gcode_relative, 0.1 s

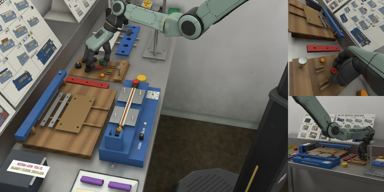R 642 292 30, 0 0 -100, 17 98 0, 34, tips 19 30 149, 31 83 150, 9 83 150, -13 48 80. Base. Camera -379 912 855, 57 -50 -65, -63 -77 4

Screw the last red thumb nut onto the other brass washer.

G91 G1 X-0.1 Y0.1 Z-2.4
